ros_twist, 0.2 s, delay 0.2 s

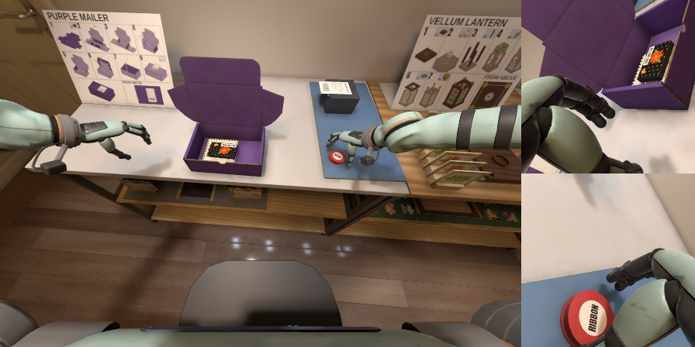R 512 -256 836, 0 0 -100, 87 49 0, 81, tips 12 -7 104, 18 86 105, 4 86 105. L 456 328 934, 13 -12 -98, -71 68 -18, 50, tips 12 -8 105, 18 -70 105, 4 -70 105. Base. Head 0 49. Camera 166 1 1296, 51 0 -86, 0 -100 0

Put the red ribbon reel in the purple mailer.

right_twist: {linear: {x: -0.002, y: 0.000, z: -0.003}, angular: {x: 0.00, y: 0.00, z: 0.00}}
right_gripper: {position: 0.081}
right_thumb: {thumb_x: 0.000, thumb_y: 0.000, thumb_z: 0.000}
right_index: {index_x: 0.000, index_y: 0.000, index_z: 0.000}
right_middle: {middle_x: 0.000, middle_y: 0.000, middle_z: 0.000}
left_twist: {linear: {x: 0.000, y: 0.000, z: 0.000}, angular: {x: 0.00, y: 0.00, z: 0.00}}
left_gripper: {position: 0.049}
left_thumb: {thumb_x: 0.000, thumb_y: 0.000, thumb_z: 0.000}
left_index: {index_x: 0.000, index_y: 0.000, index_z: 0.000}
left_middle: {middle_x: 0.000, middle_y: 0.000, middle_z: 0.000}
cmd_vel: {linear: {x: 0.000, y: 0.000}, angular: {z: 0.00}}
head: {pan: 0.00, tilt: 0.00}
